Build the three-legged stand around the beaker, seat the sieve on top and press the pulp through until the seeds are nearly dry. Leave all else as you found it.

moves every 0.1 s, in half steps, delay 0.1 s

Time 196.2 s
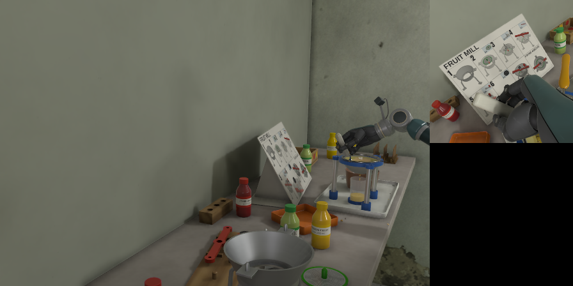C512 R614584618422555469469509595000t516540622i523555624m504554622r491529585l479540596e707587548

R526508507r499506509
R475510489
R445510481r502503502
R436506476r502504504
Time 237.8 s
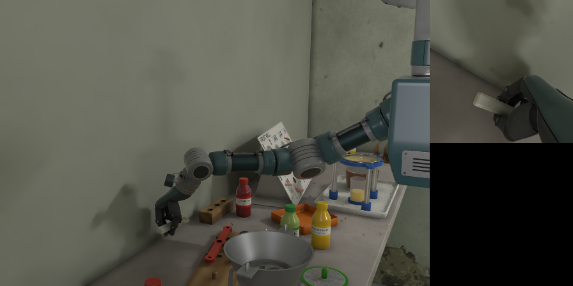C512 R465624530506599490417511554000t515541621i523555624m504555623r489531587l479540596e564575545

R503540497
R503536497
R501532498
R501524498
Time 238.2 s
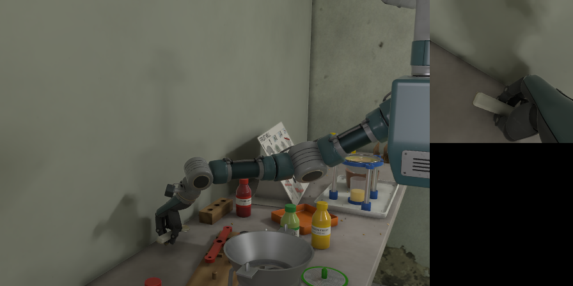C512 R465633530506599490417511554000t515541621i523555624m504555623r489531587l479540596e565578542

hold
R501502498
hold
hold
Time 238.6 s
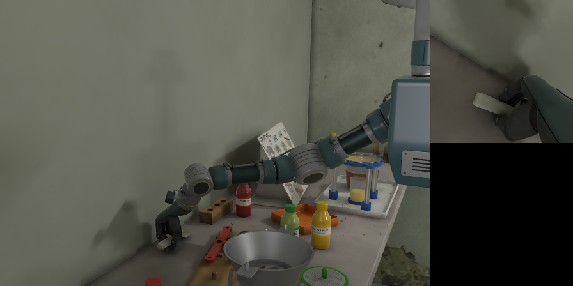C512 R465635530506599490417511554000t515541621i523555624m504555623r489531587l479540596e565579541

hold
hold
Rt502513494i499492497m500496498r501500500l501500500
Rt500503499i500498500m500499500l501500500
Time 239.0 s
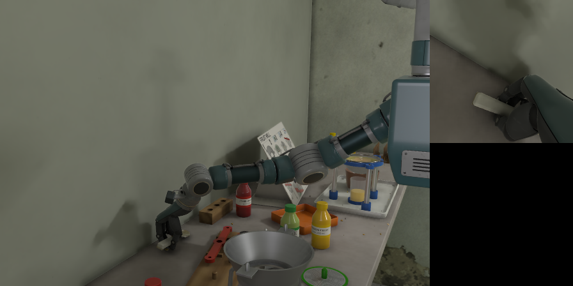C512 R465635530506599490417511554000t515541621i523555624m504555623r489531587l479540596e565579541

Rt500499500i500501500m500501500r500501500l500500499
Rt500499500i500502500m500502500r499501501l500500499
Rt500499500i500502500m500502500
Rt500498500i500502500m500502500l500499500
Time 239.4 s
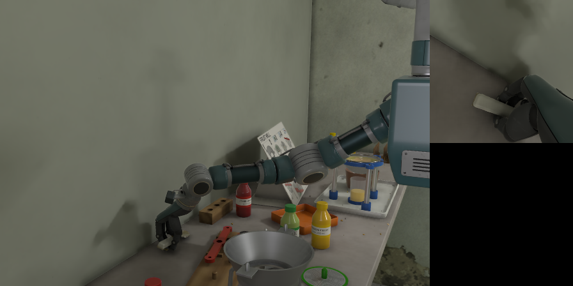C512 R465635530506599490417511554003t515539622i523557624m503557623r489531587l478541596e565579541

Rt500491501i500508501m500509501r500502491l505495487
Rt500484502i500514501m501517501r501504486l505496477
Rt500486502m502514501r501506485l503497474
Rt500490502m502507501r500506491l500501481
